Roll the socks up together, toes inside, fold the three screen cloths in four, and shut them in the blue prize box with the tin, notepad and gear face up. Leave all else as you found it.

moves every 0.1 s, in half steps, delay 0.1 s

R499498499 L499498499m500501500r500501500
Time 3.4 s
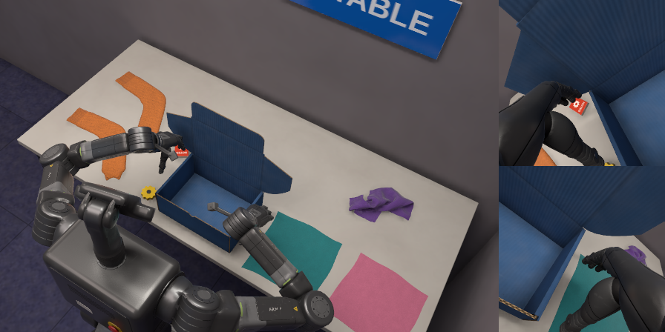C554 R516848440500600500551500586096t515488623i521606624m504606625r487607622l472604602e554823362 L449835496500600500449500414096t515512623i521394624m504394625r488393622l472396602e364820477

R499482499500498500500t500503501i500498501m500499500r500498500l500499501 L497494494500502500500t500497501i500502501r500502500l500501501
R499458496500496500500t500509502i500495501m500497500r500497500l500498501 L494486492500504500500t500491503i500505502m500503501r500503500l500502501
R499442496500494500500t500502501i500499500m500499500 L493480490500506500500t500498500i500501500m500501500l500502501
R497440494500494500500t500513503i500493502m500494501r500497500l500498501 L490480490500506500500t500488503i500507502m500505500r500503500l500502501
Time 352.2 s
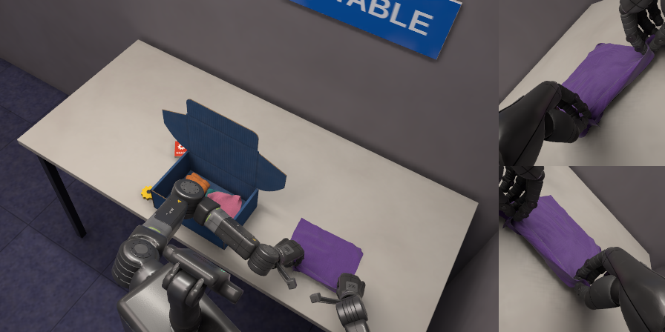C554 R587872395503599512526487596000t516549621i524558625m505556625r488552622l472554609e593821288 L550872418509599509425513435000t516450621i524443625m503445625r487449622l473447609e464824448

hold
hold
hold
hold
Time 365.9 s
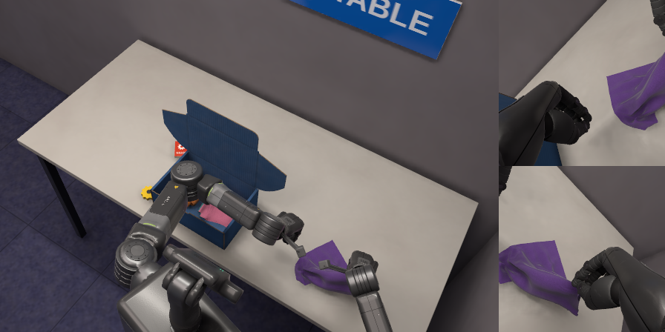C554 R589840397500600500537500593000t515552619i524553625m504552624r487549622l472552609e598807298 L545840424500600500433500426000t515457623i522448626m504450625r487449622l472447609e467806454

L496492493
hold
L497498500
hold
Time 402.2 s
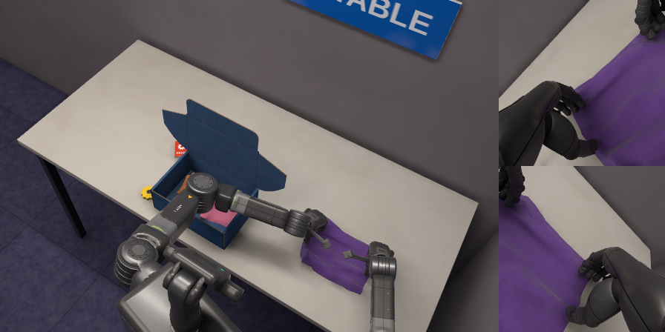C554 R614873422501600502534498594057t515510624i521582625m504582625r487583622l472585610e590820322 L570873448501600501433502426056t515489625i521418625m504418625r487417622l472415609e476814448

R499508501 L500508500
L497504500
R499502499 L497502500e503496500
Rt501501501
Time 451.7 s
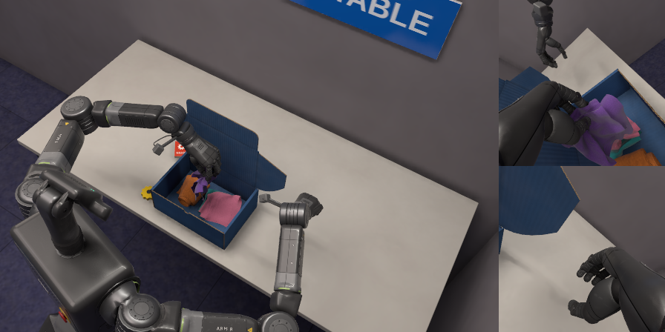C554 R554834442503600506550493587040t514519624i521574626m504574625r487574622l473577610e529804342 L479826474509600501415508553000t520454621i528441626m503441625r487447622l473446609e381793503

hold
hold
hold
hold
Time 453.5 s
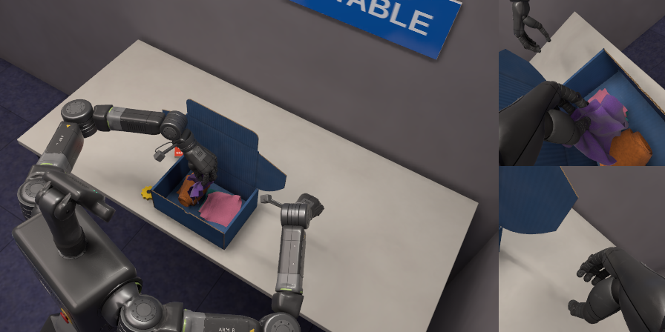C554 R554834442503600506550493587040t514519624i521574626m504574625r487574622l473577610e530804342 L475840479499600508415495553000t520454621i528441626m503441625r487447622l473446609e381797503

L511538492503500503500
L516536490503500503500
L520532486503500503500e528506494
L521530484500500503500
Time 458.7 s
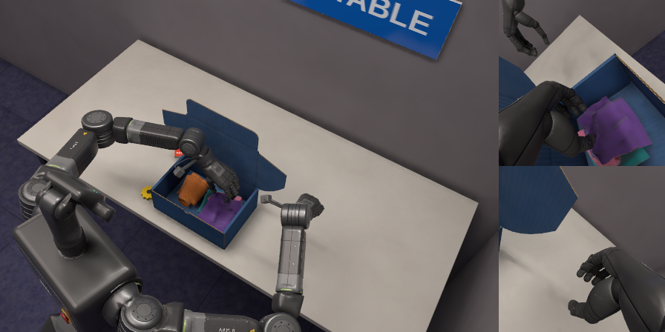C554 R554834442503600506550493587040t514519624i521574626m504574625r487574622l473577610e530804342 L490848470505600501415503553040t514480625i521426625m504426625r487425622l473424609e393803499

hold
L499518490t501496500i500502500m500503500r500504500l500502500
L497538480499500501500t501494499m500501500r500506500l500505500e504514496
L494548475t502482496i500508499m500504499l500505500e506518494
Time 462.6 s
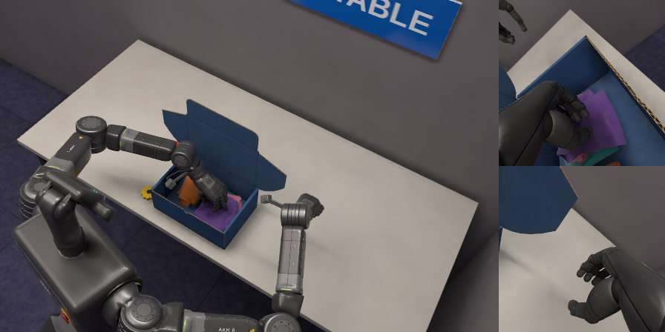C554 R554834442503600506549493587040t514519624i521574626m504574625r487574622l473577610e530804342 L482861468503600499415503553014t515467624i521439626m504439625r487438621l472436609e386809500

L499434516
L499430516503500497500
L497450511
L497480503501500499500
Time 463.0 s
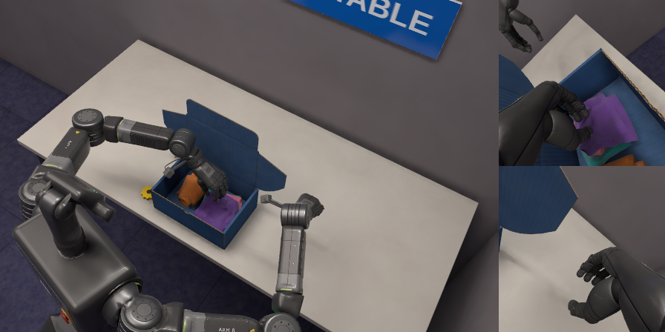C554 R554834442503600506549493587040t514519624i521574626m504574625r487574622l473577610e530804342 L482849471504600501415503553014t515467624i521439626m504439625r487438621l472436609e385803501

hold
hold
hold
L487486504500490500500t500502500i500498500m500498500r500498500l500498500
L475472509499478501500i500497500
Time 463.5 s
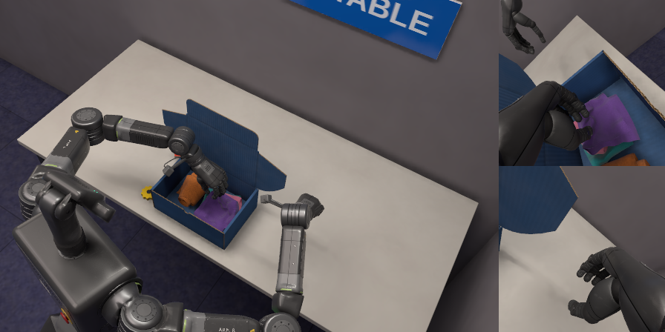C554 R554834442503600506550493587040t514519624i521574626m504574625r487574622l473577610e530804342 L482849471505600501415503553014t515468624i521439626m504439625r487438621l472436609e384803501

L467464510499472501500t500504500i500496500m500496500r500496500l500496500
L466466509499474501500t500502500i500498500m500498500r500498500l500498500
L465468510499474504500t500504500i500496500m500496500r500496500l500496500
L465472510499472504500t500502500i500498500m500498500r500498500l500498500
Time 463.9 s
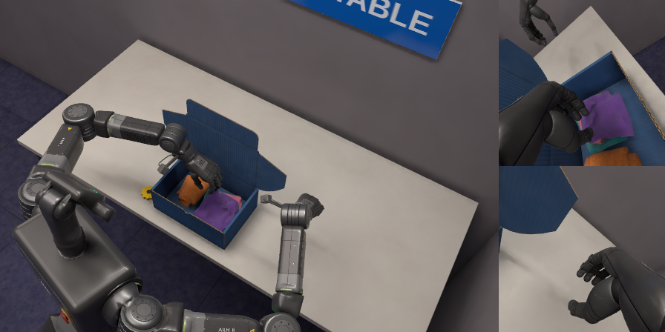C554 R554834442503600506549493587040t514519624i521574626m504574625r487574622l473577610e530804342 L476842474503600501407503536021t515471624i521435626m504435625r487434621l472432609e376799503

L466476509499472501500t500505500i500496500m500495500r500496500l500496500
L465480510499474501500t500502500i500498500m500498500r500499500l500498500
L463484511500474503500t500505500i500496500m500496500r501496500l500496500e467482501
L463490511499472504500t500502500i500498500m500498500r501498500l500498500
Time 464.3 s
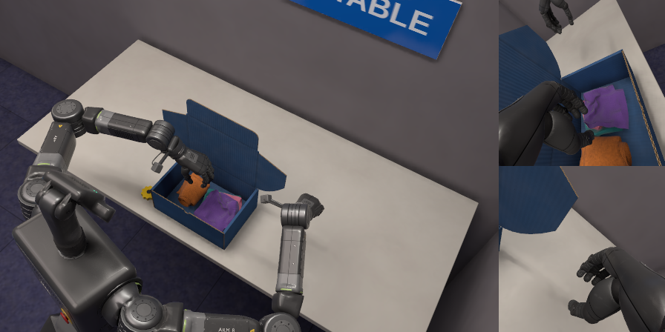C554 R554834442503600506549493587040t514519624i521574626m504574625r487574622l473577610e530804342 L469838476501600500401501517029t515475624i521431626m504431625r487431621l472429609e369796503

L460494511499470501500t500505500i500495500m500496500r500495500l500496500
L459496513500468500500t500502500i500498500m500498500r500498500l500498500
L456498513500466500500t501505500i500495500m500495500r500495500l500495500
L453500513500466500500t501502500i500498500m500498500r500498500l500498500
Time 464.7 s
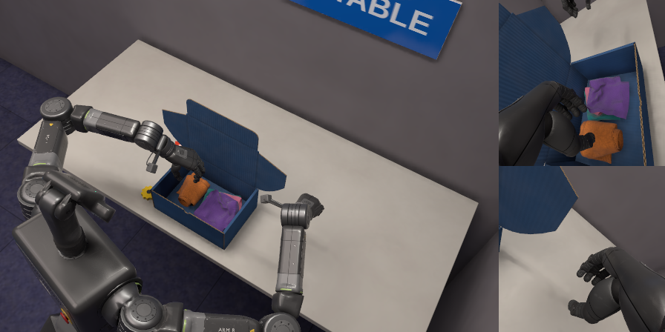C554 R554834442503600506549493587040t514519624i521574626m504574625r487574622l473577610e530804342 L461837478500600500400500495037t514479624i521427626m504427625r488426621l472425609e361794503

L452500514500466500500t500505500i500495500m500495500r500495500l500495500
L452500514501466501500t500502500i500498500m500498500r500499500l500498500
L449500514500466503500t500505500i500495500m500495500r500495500l500495500
L451502513499466501500t500502500i500499500m500498500r500498500l500498500
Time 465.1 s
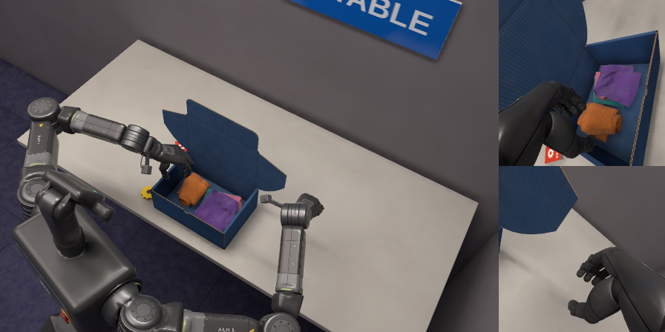C554 R554834442503600506549493587040t514519624i521574626m504574625r487574622l473577610e530804342 L451837482500600500404500470046t515483624i521423626m504423625r488422621l472420609e352794501

L452502514500464500500t500505500i500496500m500496500r500495500l500495500
L455500514500466500500t500502500i500498500m500499500r500498500l500498500
L456500513500466500500t500505500i500495500m500495500r500495500l501496500
L460502511501466501500t500502500i500498500m500498500r500499500l501499500
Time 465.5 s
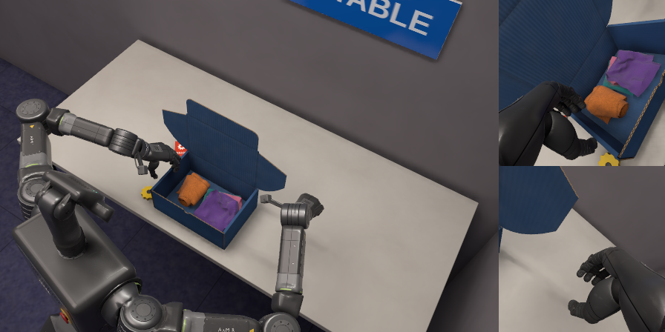C554 R554834442503600506549493587040t514519624i521574626m504574625r487574622l473577610e530804342 L441838485500600500415500448053t515487624i521419626m504419625r488418621l472416610e345794499

L465504510501466501500t500506500i500495500m500495500r500495500l501498500
L469504509500466500500t500502500i500498500m500498500r500498500e492494497
L472508506500470500500t500505500i500496500m500496500r500496500l500498500
L475516506501474501500t500503500l500497499
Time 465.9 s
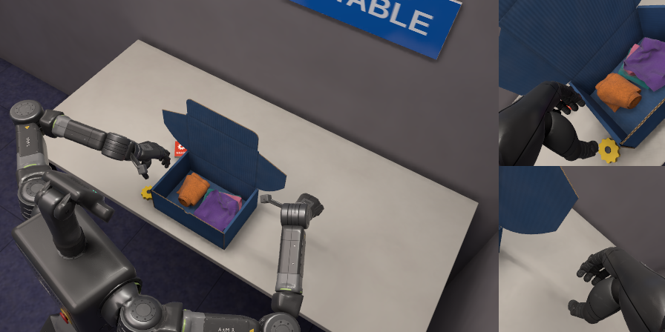C554 R554834442503600506549493587040t514519624i521574626m504574625r487574622l473577610e530804342 L435839487501600500430500429062t515492624i521415626m504415625r488414621l473413610e342793498

L476530504501476501500t500504500i500496500m500496500r500496500l500496499
L479540504500478500500
L480550503500478500500t500503500i500497500m500497500r500497500l499495498
L483556503500478500500t500503500i500497500m500497500r500497500
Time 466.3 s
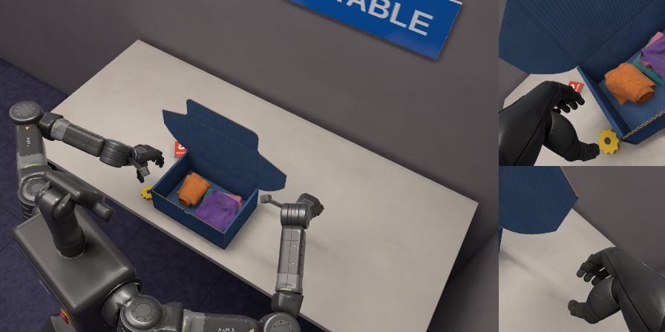C554 R554834442503600506549493587040t514519624i521574626m504574625r487574622l473577610e530804342 L430846488501600500443500418070t515496624i521411626m504411625r487410621l473409609e342796498

L486560503500478500500l500497499
L489558503503478500500
L492538500503486500500
hold
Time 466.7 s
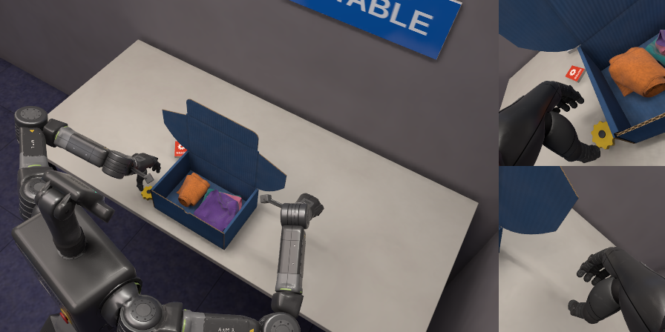C554 R554834442503600506549493587040t514519624i521574626m504574625r487574622l473577610e530804342 L427858489500600501456501410075t515498624i521408626m504408625r487407621l473407608e344802498

hold
hold
L497514497
L494532494i500499500
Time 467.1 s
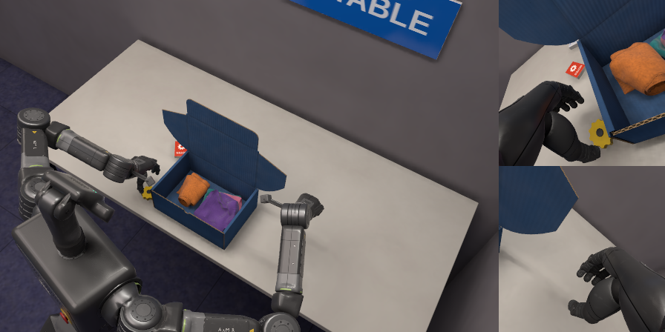C554 R554834442503600506549493587040t514519624i521574626m504574625r487574622l473577610e530804342 L427859489501600501457501410075t515498624i521408626m504408625r487407621l473406607e344802497

L493540493i500501500
L494536494m500501500r500501500l500501500
L496530496t501496500e503506500
L497526497t500499500l500501500
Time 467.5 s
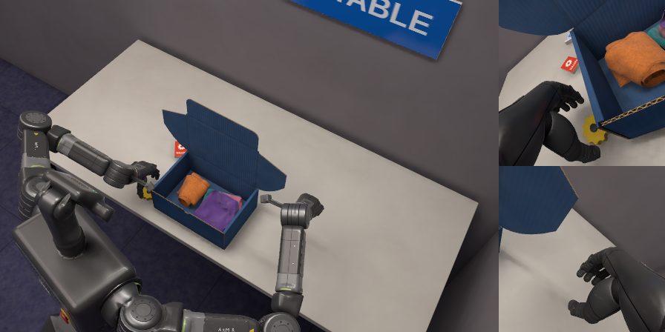C554 R554834442503600506550493587040t514519624i521574626m504574625r487574622l473577610e530804342 L426867488500600501457501410075t515498624i521409626m504408625r487408621l473407608e344805497

L499522499t500497500i500501500m500501500r500501500
L499520499t500492500i500504500m500503500r500501500
L499516499t500499500i500499500m500501500l500500501
L499514499t500502500i500501500m500501500r500501500l500501501
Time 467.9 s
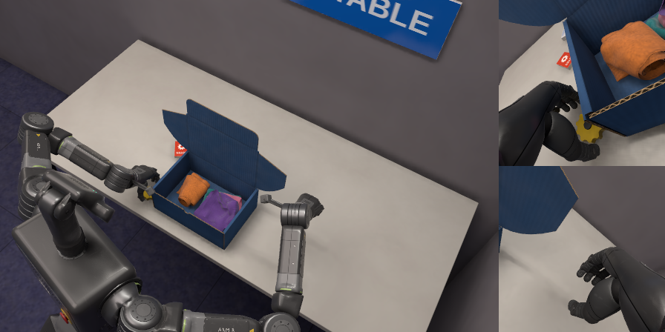C554 R554834442503600506550493587040t514519624i521574626m504574625r487574622l473577610e530804342 L426872488500600501457501410067t515492625i521411626m504410625r487409621l473407608e344806497

L499510499
L499506499i500501500
L499502499
hold
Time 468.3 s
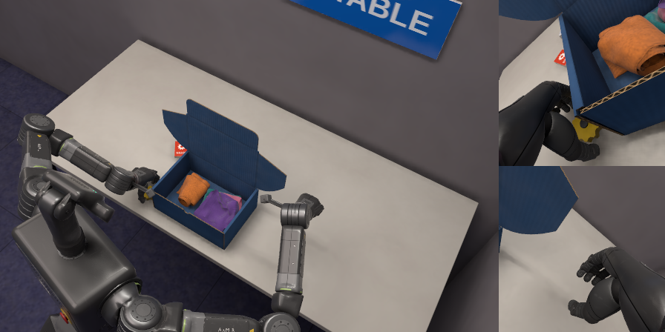C554 R554834442503600506550493587040t514519624i521574626m504574625r487574622l473577610e530804342 L426874488500600501457501410070t515496625i521411626m504411625r488409621l473408608e344807497

hold
Lt500498500i500501500m500503500r500503500l500502501
Li500500499m500501500
Lt501492500i500503500m500502500
Lt501500500i500499500
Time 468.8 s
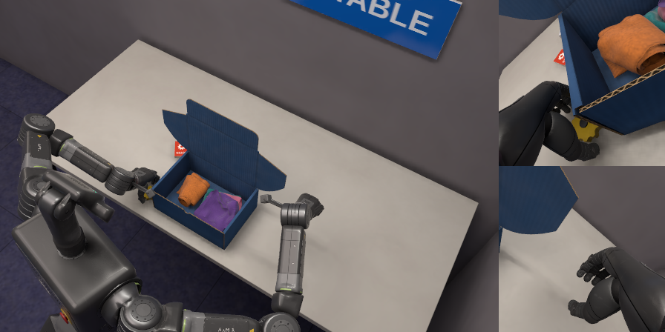C554 R554834442503600506550493587040t514519624i521574626m504574625r487574622l473577610e530804342 L426874488500600501457501410066t515493625i521412625m504412625r488412621l473410609e344807497

Lt500495500i500504500m500503500r500503500l500503500
Lt499500500i500502500m500502500l500501500
Lt500496500m500501500l500502500
Lt500490499i500504500m500503500
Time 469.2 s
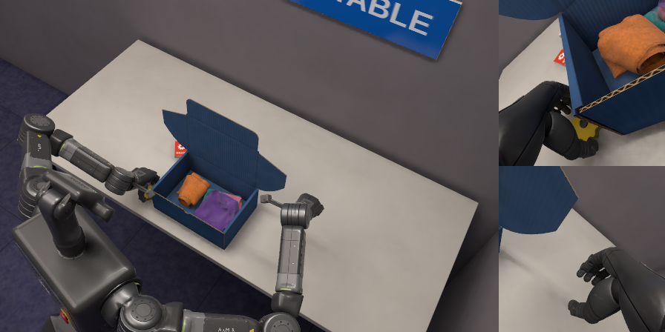C554 R554834442503600506550493587040t514519624i521574626m504574625r487574622l473577610e530804342 L426874488500600501457501410061t515490625i521414625m504415625r488415621l473412609e344807497

Lt500499500i500503500r500503500l500503500
Lt500499500m500502500
Lt500502500i500499500m500502500
Lt500497500i500502500m500501500r500503500l500503500
Lt500490499i500505500m500502500
